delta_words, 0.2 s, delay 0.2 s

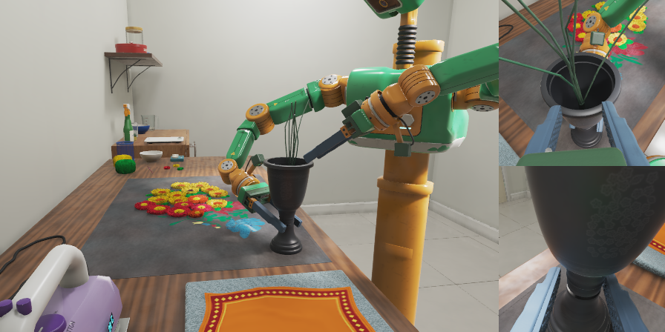R 90 296 754, 62 36 -69, -74 -2 -67, 44. L 137 130 718, -64 60 47, 58 -1 81, 41. Camera 355, 0 21 98, 100 -1 0

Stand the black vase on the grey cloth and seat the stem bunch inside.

R left 1 tipaway 0 open 17 L right 61 up 20 near 46 tipaway 0 open 15
